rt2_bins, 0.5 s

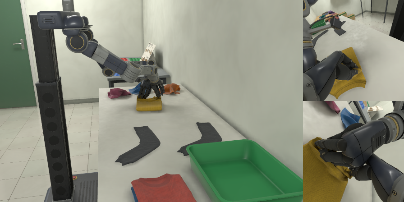R 557 146 857, 32 -5 -95, 14 99 -1, 0, tips 15 43 124, 22 55 127, 5 53 126, -13 46 122, -28 49 109. L 435 165 858, -32 5 -95, 14 99 0, 0, tips 16 -42 124, 23 -54 127, 5 -50 125, -13 -47 122, -28 -49 109. Base. Camera 212 -1543 1377, 16 94 -31, 98 -18 -1

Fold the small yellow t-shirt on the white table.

0 129 129 126 128 128 128 255 128 128 128 128 128 128 128 128 128 128 128 128 128 128 128 128 129 126 128 128 128 255 128 128 128 128 128 128 128 128 128 128 128 128 128 128 128 128 128 128
